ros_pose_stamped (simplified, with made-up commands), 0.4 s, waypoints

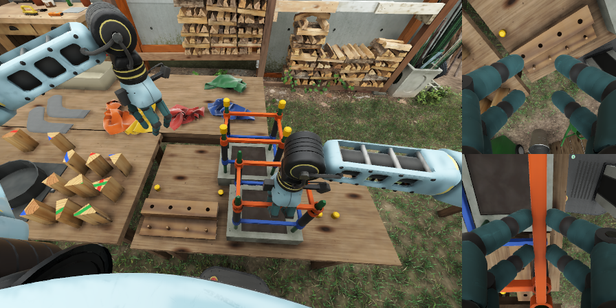R 333 -71 327, -1 0 -100, -99 -13 1, 7, tips 19 -11 130, 19 12 130, -19 12 130, -19 -11 130. L 433 291 464, 0 0 -100, -41 -91 0, 25, tips 19 21 131, 19 -20 131, -19 -21 131, -19 20 131. Base. Camera 127 16 798, 59 12 -80, 20 -98 0
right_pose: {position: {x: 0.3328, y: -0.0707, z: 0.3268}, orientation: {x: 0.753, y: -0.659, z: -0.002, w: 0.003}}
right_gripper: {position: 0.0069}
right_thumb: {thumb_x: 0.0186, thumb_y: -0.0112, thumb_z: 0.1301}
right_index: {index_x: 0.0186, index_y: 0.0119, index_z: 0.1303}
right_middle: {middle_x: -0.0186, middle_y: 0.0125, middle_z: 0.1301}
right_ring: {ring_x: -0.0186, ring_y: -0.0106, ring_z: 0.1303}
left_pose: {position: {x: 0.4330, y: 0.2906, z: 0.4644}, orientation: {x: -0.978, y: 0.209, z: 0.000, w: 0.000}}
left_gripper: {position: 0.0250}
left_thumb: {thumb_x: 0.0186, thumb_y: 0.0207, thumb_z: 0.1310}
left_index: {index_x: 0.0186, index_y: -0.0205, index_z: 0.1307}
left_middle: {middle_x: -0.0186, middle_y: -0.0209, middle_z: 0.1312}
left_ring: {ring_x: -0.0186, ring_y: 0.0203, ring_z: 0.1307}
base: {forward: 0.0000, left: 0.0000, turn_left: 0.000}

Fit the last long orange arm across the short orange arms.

right_pose: {position: {x: 0.3326, y: -0.0708, z: 0.3110}, orientation: {x: 0.753, y: -0.658, z: -0.001, w: 0.001}}
right_gripper: {position: 0.0000}
right_thumb: {thumb_x: 0.0186, thumb_y: -0.0040, thumb_z: 0.1271}
right_index: {index_x: 0.0186, index_y: -0.0006, index_z: 0.1247}
right_middle: {middle_x: -0.0186, middle_y: -0.0005, middle_z: 0.1242}
right_ring: {ring_x: -0.0186, ring_y: 0.0018, ring_z: 0.1244}
left_pose: {position: {x: 0.4328, y: 0.2906, z: 0.4644}, orientation: {x: -0.978, y: 0.209, z: -0.001, w: 0.000}}
left_gripper: {position: 0.0255}
left_thumb: {thumb_x: 0.0186, thumb_y: 0.0213, thumb_z: 0.1310}
left_middle: {middle_x: -0.0186, middle_y: -0.0214, middle_z: 0.1312}
left_ring: {ring_x: -0.0186, ring_y: 0.0204, ring_z: 0.1307}
base: {forward: 0.0002, left: -0.0001, turn_left: 0.000}
